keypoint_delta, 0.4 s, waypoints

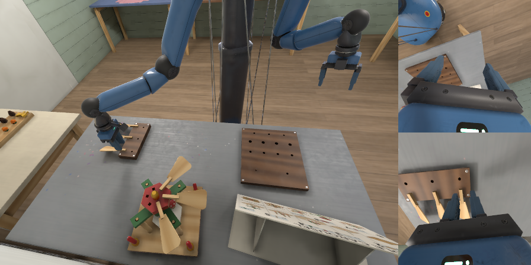R -417 646 510, 3 100 -1, -7 -1 -100, 27. L 522 488 645, 9 98 -17, 78 -18 -60, 94. Base. Camera 721, -6 76 65, 100 8 0

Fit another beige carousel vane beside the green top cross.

R486523515505501499496501500 L500500500 B500500500
